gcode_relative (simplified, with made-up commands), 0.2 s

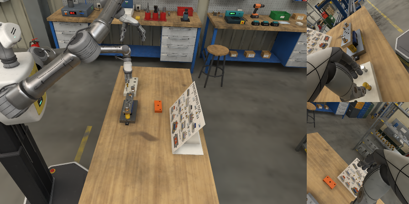R 659 129 573, 0 0 -100, 100 0 0, 104, tips 9 -10 133, 25 112 135, 7 113 135, -11 113 131. L 650 438 100, -1 0 -100, 1 100 0, 28, tips 15 -29 134, 25 -73 135, 7 -73 136, -11 -43 72. Base. Camera 495 -1002 1031, 20 75 -63, 97 -24 3

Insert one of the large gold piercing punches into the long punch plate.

T2 G91 G1 X0.9 Y-0.4 Z-0.7 A-0.3 B0.4 C0.4 S27.8
